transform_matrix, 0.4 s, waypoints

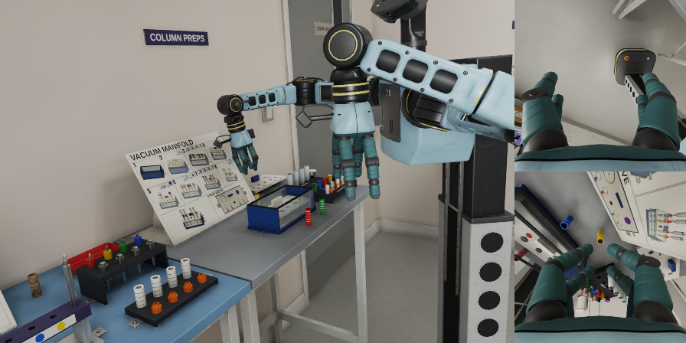R 529 -231 151, -16 -8 -98, 45 -89 0, 18, tips 19 -17 131, 19 18 131, -19 18 132, -19 -16 131. L 294 421 263, -1 -1 -100, 0 -100 1, 112, tips 19 66 131, 19 -66 131, -19 -66 131, -19 66 131. Base. Camera 416 1080 451, 6 -97 -23, -99 -4 -9
right matrix: 0.877 0.454 -0.158 0.529 0.446 -0.891 -0.084 -0.231 -0.179 0.004 -0.984 0.151; gripper: 0.018; thumb: 0.019 -0.017 0.131; index: 0.019 0.018 0.131; middle: -0.019 0.018 0.132; ring: -0.019 -0.016 0.131
left matrix: 1.000 0.001 -0.006 0.294 0.001 -1.000 -0.005 0.421 -0.006 0.005 -1.000 0.263; gripper: 0.112; thumb: 0.019 0.066 0.131; index: 0.019 -0.066 0.131; middle: -0.019 -0.066 0.131; ring: -0.019 0.066 0.131
base: 0.000 0.000 0.000

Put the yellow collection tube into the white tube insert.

right matrix: 0.878 0.453 -0.154 0.526 0.446 -0.891 -0.082 -0.236 -0.174 0.003 -0.985 0.152; thumb: 0.019 -0.016 0.131; index: 0.019 0.017 0.131; middle: -0.019 0.017 0.132
left matrix: 1.000 0.000 -0.002 0.290 0.000 -1.000 -0.001 0.417 -0.002 0.001 -1.000 0.266
